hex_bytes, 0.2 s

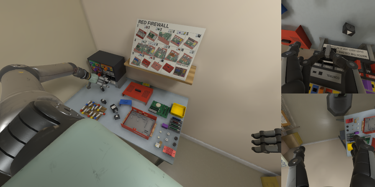R 410 325 45, 0 100 0, -83 0 56, 126, tips 0 -75 145, 23 74 147, 0 74 147, -23 74 147. L -345 648 681, 41 81 42, -84 16 51, 6, tips 0 11 144, 23 -79 145, 0 -12 145, -23 -78 145. Base. Camera 1654, 0 76 64, 100 0 0

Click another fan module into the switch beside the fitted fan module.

8008008008008008000008008008008008008008008008008008008007D981181580E7E2842FFF800800800800800800800800800800800800800800800
